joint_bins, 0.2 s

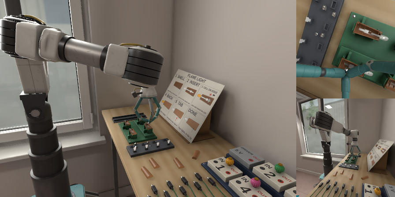R joints 80 39 -98 121 73 -91 2, 482 -129 54, 0 -15 -99, 15 98 -15, 1, tips 0 -8 168, 6 4 168, -5 3 167. Torso joints 362. Base. Camera 169 -924 492, 34 88 -33, 93 -36 0

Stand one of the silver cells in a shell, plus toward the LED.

125 128 123 125 124 134 118 0 128 128 128 128 128 128 128 128 128 128 128 128 128
